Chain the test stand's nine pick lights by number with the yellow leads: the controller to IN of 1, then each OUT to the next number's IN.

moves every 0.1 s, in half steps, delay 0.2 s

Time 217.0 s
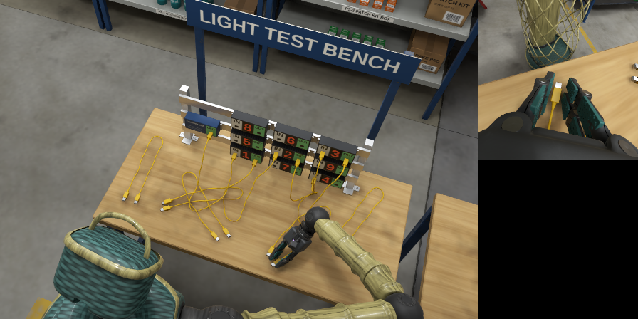C558 R543937412444574463445500583025e614836335

hold
hold
R500500500
R502500504
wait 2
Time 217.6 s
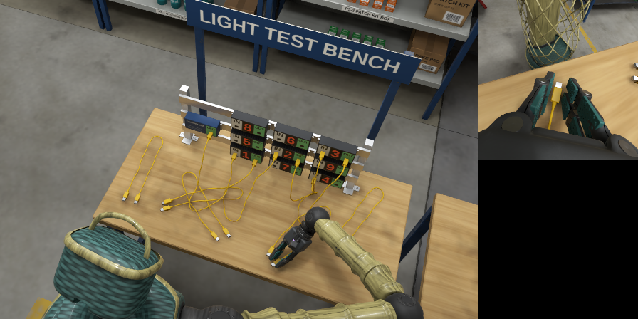C558 R543937412444574463445500583025e614837335

hold
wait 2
R498500501500500500490
hold
hold
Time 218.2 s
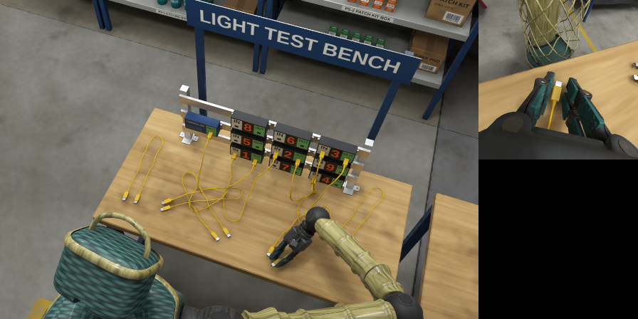C558 R544937413444574463445500583025e614837335

R500498500500500500497
hold
hold
R497500499500500500496
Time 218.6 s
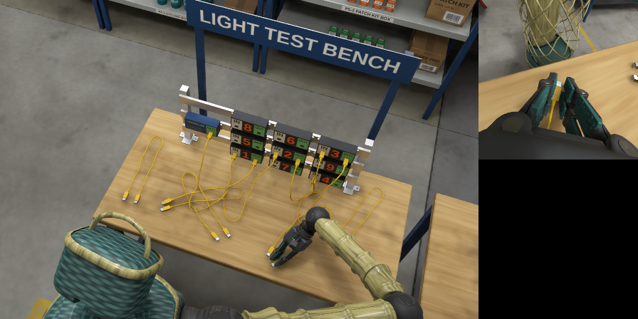C558 R544937413444574463445500583016e614837335

R497500499500500500509
hold
hold
hold
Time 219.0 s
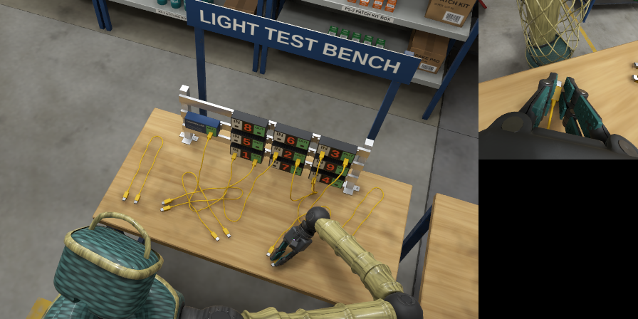C558 R543937413444574463445500583016e614837335

hold
R502472499501506497500
R504448498503514492500
R510452497509534482500
R515472494510554472500
